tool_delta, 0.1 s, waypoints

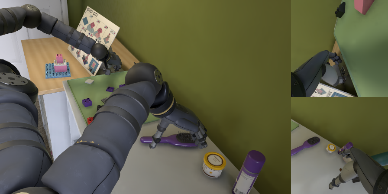R 114 441 465, 0 100 0, 96 0 28, 96, tips 15 -12 123, 21 106 124, 4 106 125, -13 107 122, -28 104 102. L -135 645 1204, -29 81 51, -86 0 -50, 46, tips 15 -16 125, 24 -77 125, 7 -77 125, -10 -40 66, -21 -39 59. Base. Camera 1492, 5 56 83, 100 -9 0

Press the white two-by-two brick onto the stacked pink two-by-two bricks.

R500500501 L500500518498501497501t500500500i500500500r500500500l500500500 B500500500
